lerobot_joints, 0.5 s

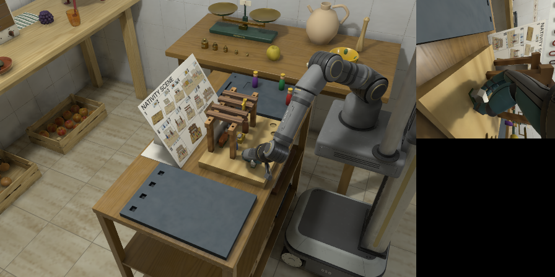R joints -50 50 18 89 -66 72 93, 367 319 59, 0 -52 -86, 100 0 0, 27, tips 12 19 104, 18 59 105, 3 59 105. Torso joints 525. Base. Camera 38 1238 1052, 37 -65 -67, -89 -46 -5
{"j1.pos": -49.7, "j2.pos": 50.1, "j3.pos": 18.2, "j4.pos": 89.5, "j5.pos": -66.2, "j6.pos": 71.9, "j7.pos": 92.5, "grip.pos": 33, "thumb_x.pos": 12.5, "thumb_y.pos": 19.5, "thumb_z.pos": 104.3, "index_x.pos": 18.0, "index_y.pos": 58.6, "index_z.pos": 105.4, "middle_x.pos": 3.3, "middle_y.pos": 58.6, "middle_z.pos": 105.3, "t1.pos": 525.2, "forward.pos": 0.0, "left.pos": 0.0, "turn_left.pos": 0.0}

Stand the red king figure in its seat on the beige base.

{"j1.pos": -49.3, "j2.pos": 47.9, "j3.pos": 18.7, "j4.pos": 90.2, "j5.pos": -65.3, "j6.pos": 72.7, "j7.pos": 91.1, "grip.pos": 35, "thumb_x.pos": 12.8, "thumb_y.pos": 18.5, "thumb_z.pos": 104.1, "index_x.pos": 18.0, "index_y.pos": 60.0, "index_z.pos": 105.3, "middle_x.pos": 3.4, "middle_y.pos": 59.3, "middle_z.pos": 105.3, "t1.pos": 525.2, "forward.pos": 0.0, "left.pos": -0.1, "turn_left.pos": 0.0}
